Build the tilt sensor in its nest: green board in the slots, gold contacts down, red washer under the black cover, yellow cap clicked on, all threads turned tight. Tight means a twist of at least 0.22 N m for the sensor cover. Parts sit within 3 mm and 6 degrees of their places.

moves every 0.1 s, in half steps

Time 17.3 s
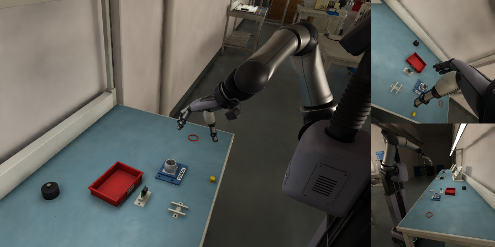C532 R516591387500600500411500545081t513490603i518589604m503590605r489590602e585537437

B510537503
B507526502
R506498506 B504515501
hold
hold
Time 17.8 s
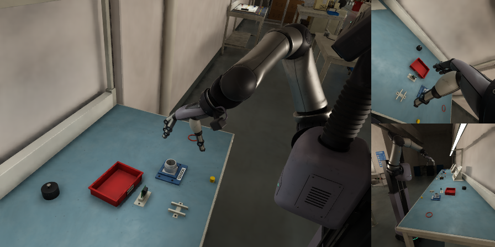C532 R508591377500600500410500544081t513490603i518589604m503590605r489590602e576537427

hold
hold
hold
hold
R500508500e500508500
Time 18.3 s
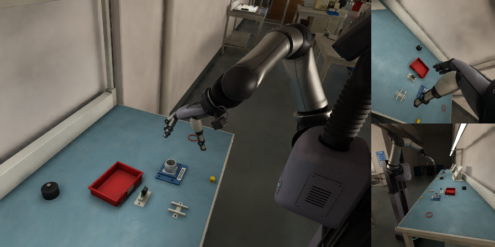C532 R508591378500600500410500544081t513490603i518589604m503590605r489590602e576537427

R500520500e500522500
R500538500e500538500
R499552498e500548500
R502562499e499552498
R502560499e500552500
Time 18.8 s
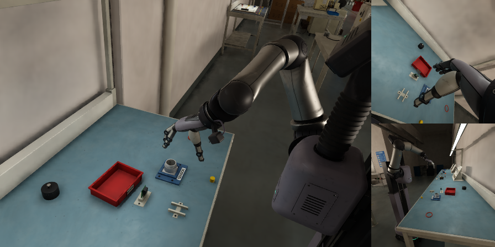C532 R508601378500600500410500544081t513490603i518589604m503590605r489590602e576544427

R502556499e500552500
R499552498e500552500
R499552498e500552500
R499548498e500552500
R500550500e500552500
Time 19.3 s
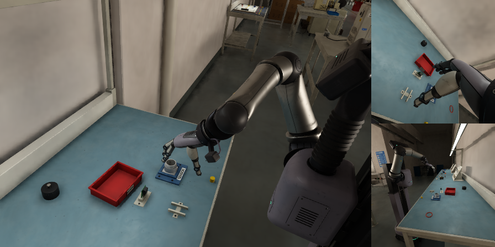C532 R508612378500600500410500544081t513490603i518589604m503590605r489590602e576556427

R500548500e500552500
R500546500e501552502
R500536500e501548502
Re501532502
hold
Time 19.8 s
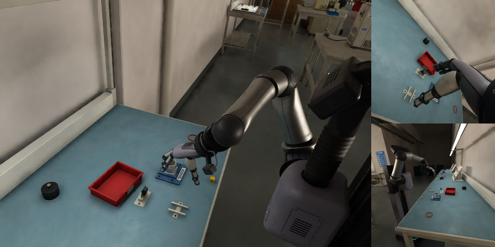C532 R508620378500600500410500544081t513490603i518589604m503590605r489590602e576566427

hold
R501500497
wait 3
Rr500499500
Ri501500500r500485501
Ri502500500m501500500r501459492
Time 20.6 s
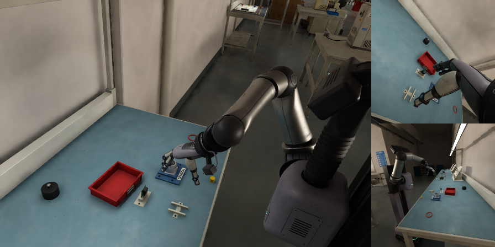C532 R508620378500600500410500544081t513490603i518589604m503590605r489586603e576567427

Rm502500500r502447467
Rr502462457
Rr502484466
hold
Rr500499494
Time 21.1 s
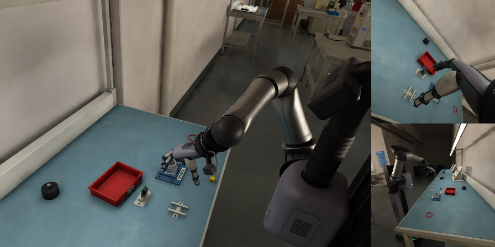C532 R508620378500600500410500544081t513489603i520589604m505590605r492533560e576567427

R500502500t500503501i500495501m500497500r500500495
R491510508500498500500t500511501i500486501m500488500
R480522520501496502500t500511501i500486501m500488500
R463540539501492502500t500512500i500489500m500488500
R447558554502490503500t500510500i500489500m500488500
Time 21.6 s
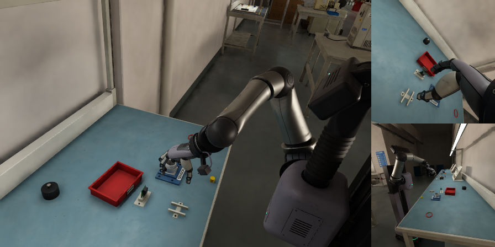C532 R505623381499600500409499542062t513501605i520574606m505577605r492533555e575568429

R433576568501488504500t500512500i500489500m500488500e468536543
R425590578502488506500t500514500i500489500m500488500e462546547
R426596580501488504500t500506500i500499500m500498500
R433594573502490503500t501519497i499492499m500492498r500501498
R446582557t500503500i500498500m500496500r500501500
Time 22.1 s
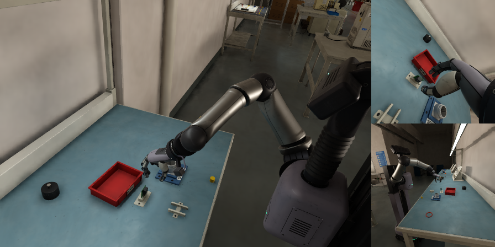C532 R490642397497600501406497534034t513517604i519563606m505564605r492534555e567577438

R460568541t500506499i500494499m500495499
R473548525501498502500t499495501i501501500m500500501r500500501
R484532515
R491516508
hold
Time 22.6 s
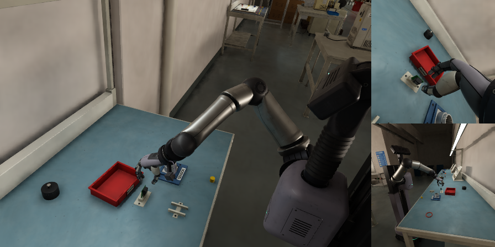C532 R484653403496600502406496533029t512519605i520560605m505561605r492534555e563582439

hold
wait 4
R502498496e501504504
hold
R502498499
hold
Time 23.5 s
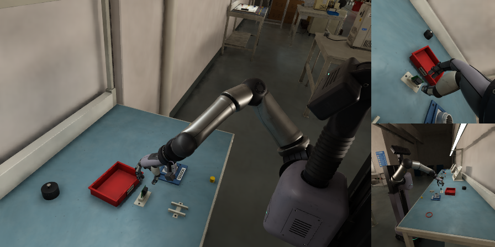C532 R484653403496600502406496533030t512518605i520560605m505561605r492534555e563582440

hold
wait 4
R498510494500498500500t500503500i500499500m500499500
R494522492500496500500t501507499i500497500m500497499r500500499
R493532490500494500500t500502500i500499500m500499500r500499500
R492534491500494500500t500505499i500498500m500497499
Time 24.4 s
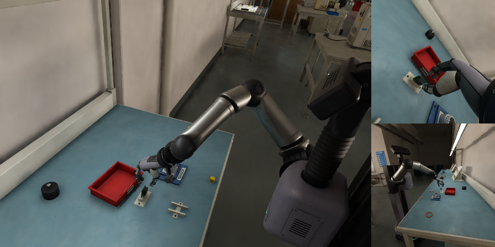C532 R483655403496600501405496531025t513522604i520559605m505559605r492534555e561584439

R496530493t500499500i500498500m500498500r500500501
R498526497t500502500m500499500
R501522497t500499500m500499500
R502518499500498500500t500503500i500499500r500500499
R499512498t500499500m500499500r499500500
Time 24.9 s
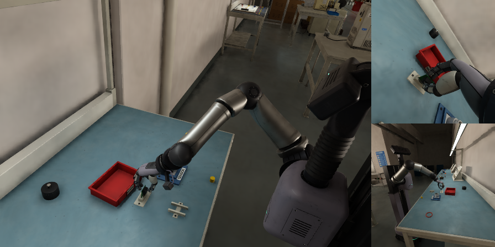C532 R482662402496600501404496529021t513523604i520556605m505557605r492534556e559586438

hold
hold
R502498499t500503500i500496500m500497500
Ri500495500m500496500r501500500
Rt500504500i500495500m500496500
